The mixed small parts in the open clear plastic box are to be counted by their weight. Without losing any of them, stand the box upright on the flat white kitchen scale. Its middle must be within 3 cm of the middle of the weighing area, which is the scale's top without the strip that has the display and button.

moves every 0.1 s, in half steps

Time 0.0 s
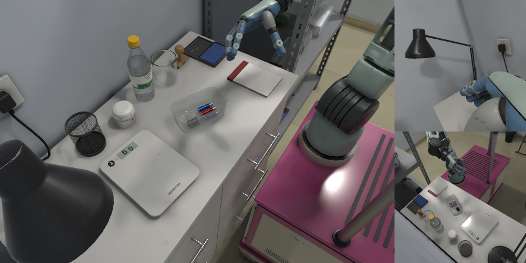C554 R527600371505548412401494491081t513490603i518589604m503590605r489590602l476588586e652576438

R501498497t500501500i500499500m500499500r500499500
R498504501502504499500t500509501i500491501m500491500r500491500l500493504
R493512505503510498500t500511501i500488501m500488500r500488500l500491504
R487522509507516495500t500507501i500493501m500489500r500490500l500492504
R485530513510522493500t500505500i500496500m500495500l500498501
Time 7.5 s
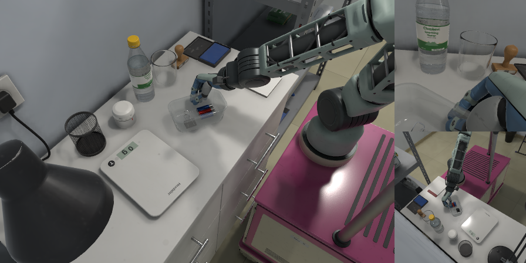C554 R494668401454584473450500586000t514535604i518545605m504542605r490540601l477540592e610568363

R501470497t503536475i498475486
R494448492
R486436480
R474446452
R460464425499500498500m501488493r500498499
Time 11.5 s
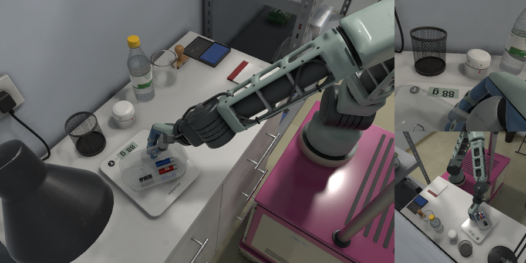C554 R468664352454584470450503586000t513531605i517545606m502543606r490541603l477540592e593571359

R500494500t500498499i500504500m499504499r500505500l500505500
R501492502t500495499i500506499m500508499r500509500l500508500
R503490501t500487500i500514500m500512500r500516500l500516500
R502488499t500480500i500520500m501521500r500519500l499522500
R502482499t500475500i500525500m501523500r500521500l500528499
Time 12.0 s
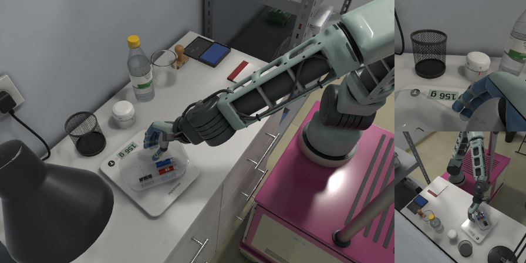C554 R468662352454584470450503586034t513516604i518563605m502561605r490561603l477561593e593570360

R502472499t500482500m501517500r500515500l498521499
R501456502m501511500r500513499l500512498
R504444502i500503500
R508432502m500503500e517480559
R512422504e520478571
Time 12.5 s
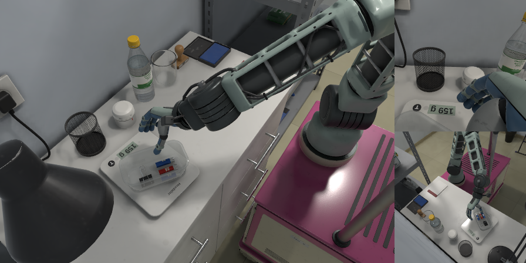C554 R469647352454584470450503586063t513501604i518577605m503576605r490577602l476578591e596567370

R517424507e520480574
R523430506
R522444507
R516460506
R509478503
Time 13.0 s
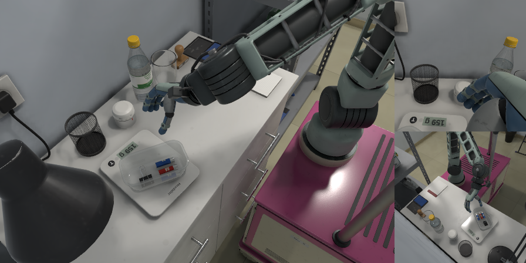C554 R473632354454584470450503586063t513501604i518577605m503576605r490577602l476578591e600563389

R504492499
hold
hold
hold
hold
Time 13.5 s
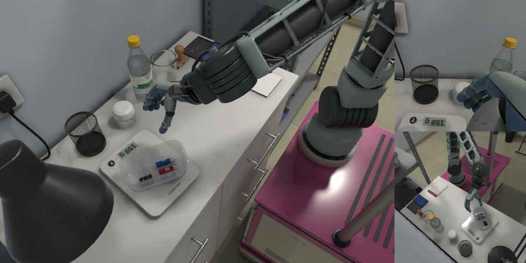C554 R473632354454584470450503586063t513501604i518577605m503576605r490577602l476578591e600563390

hold
hold
hold
hold
hold
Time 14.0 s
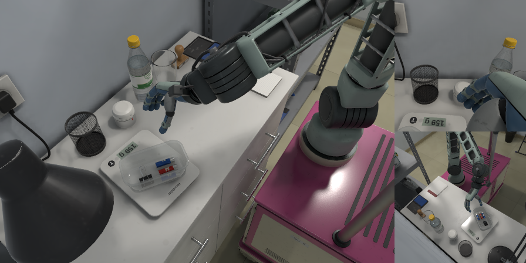C554 R473632354454584470450503586063t513501604i518577605m503576605r490577602l476578591e600563390

done
